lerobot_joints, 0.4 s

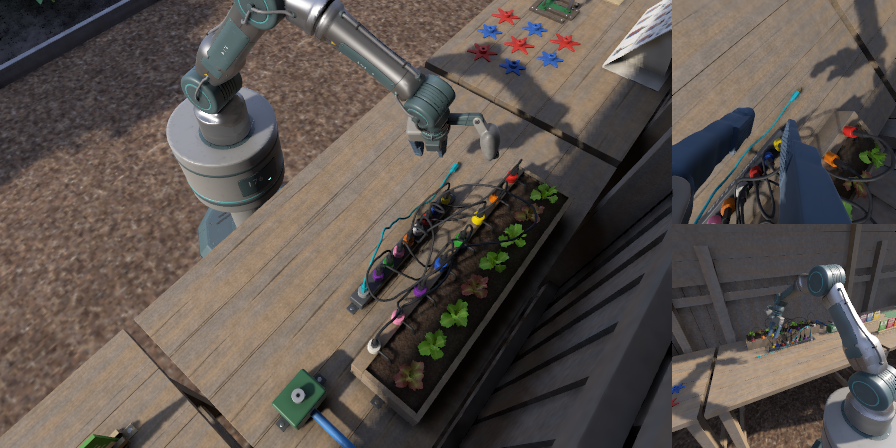R joints -17 31 83 27 62 60, 606 282 177, -1 41 -91, 82 52 23, 38. Torso joints 66. Base. Camera 944 -373 987, -38 34 -86, 68 73 -1
{"j1.pos": -17.2, "j2.pos": 31.1, "j3.pos": 82.5, "j4.pos": 26.9, "j5.pos": 62.1, "j6.pos": 60.4, "grip.pos": 42, "t1.pos": 65.7, "forward.pos": 0.0, "left.pos": 0.0, "turn_left.pos": 0.0}

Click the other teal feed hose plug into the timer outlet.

{"j1.pos": -20.8, "j2.pos": 35.4, "j3.pos": 87.5, "j4.pos": 42.9, "j5.pos": 48.1, "j6.pos": 64.6, "grip.pos": 42, "t1.pos": 65.7, "forward.pos": 0.0, "left.pos": 0.0, "turn_left.pos": 0.0}
